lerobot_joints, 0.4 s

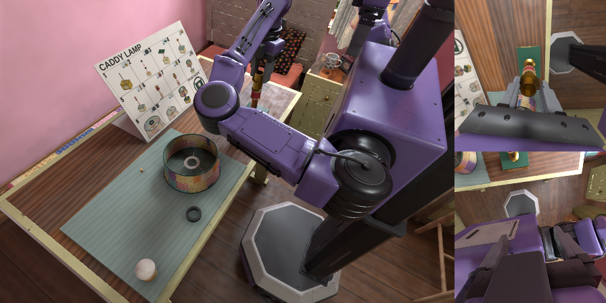R joints 139 51 115 132 109 135 -130, 147 -145 1166, 0 0 -100, 0 -100 0, 94. L joints 91 -4 110 88 -34 -142 -140, 373 -117 1009, 0 0 -100, -95 30 0, 41. Torso joints 677. Base. Camera 175 546 1436, 26 -58 -77, -89 -46 5
{"right_j1.pos": 139.4, "right_j2.pos": 51.1, "right_j3.pos": 114.9, "right_j4.pos": 132.2, "right_j5.pos": 108.8, "right_j6.pos": 134.9, "right_j7.pos": -130.1, "right_grip.pos": 100, "left_j1.pos": 90.7, "left_j2.pos": -3.9, "left_j3.pos": 109.6, "left_j4.pos": 88.4, "left_j5.pos": -34.5, "left_j6.pos": -141.9, "left_j7.pos": -139.6, "left_grip.pos": 43, "t1.pos": 676.9, "forward.pos": 0.0, "left.pos": 0.0, "turn_left.pos": 0.0}

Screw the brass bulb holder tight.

{"right_j1.pos": 139.4, "right_j2.pos": 51.0, "right_j3.pos": 114.9, "right_j4.pos": 132.0, "right_j5.pos": 108.8, "right_j6.pos": 135.1, "right_j7.pos": -130.2, "right_grip.pos": 100, "left_j1.pos": 103.3, "left_j2.pos": -0.8, "left_j3.pos": 98.5, "left_j4.pos": 88.2, "left_j5.pos": -34.2, "left_j6.pos": -122.4, "left_j7.pos": -94.1, "left_grip.pos": 43, "t1.pos": 675.9, "forward.pos": 0.0, "left.pos": -0.1, "turn_left.pos": 0.0}
